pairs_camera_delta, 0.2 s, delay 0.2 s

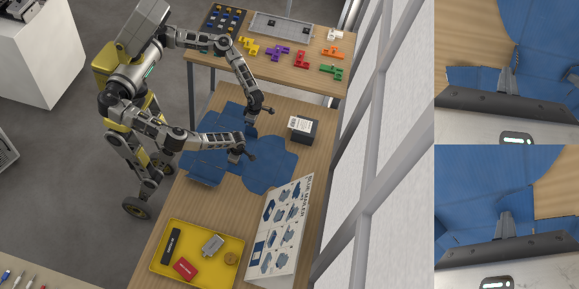R 91 82 1843, 1 49 87, -39 81 -44, 0. L 168 -91 1914, -4 59 81, -39 74 -55, 0. Base. Camera 1579, 3 -57 -82

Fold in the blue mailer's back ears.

R: position x=+0 y=+4 z=+7 rotation rx=-0.3 ry=+0.0 rz=+0.0 | L: position x=-13 y=+45 z=+11 rotation rx=-4.7 ry=-1.8 rz=+1.1 | base forward=+0 left=+0 turn_left=+0.0
